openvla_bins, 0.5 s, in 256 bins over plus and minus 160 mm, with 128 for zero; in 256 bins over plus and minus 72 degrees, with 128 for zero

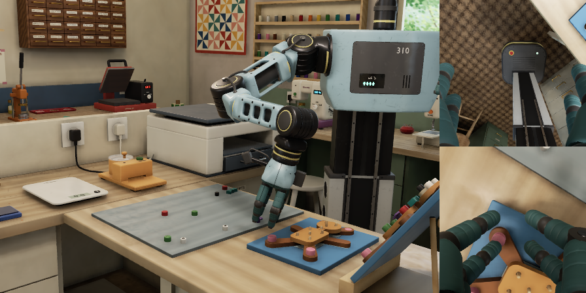R 102 154 1146, -27 93 27, 29 -18 94, 24, tips 18 -20 132, 19 20 131, -19 20 131, -19 -20 131. L 567 -126 1170, -2 98 21, -100 -3 3, 112, tips 19 66 131, 19 -66 131, -19 -66 131, -19 66 131. Base. Camera 455, 2 -98 -21

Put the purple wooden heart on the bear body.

131 124 202 112 158 104 53 128 128 128 128 128 128 128 128 128 128 128 128 127 127 129 128 128 128 255 128 128 128 128 128 128 128 128 128 128 128 128 128 128 128
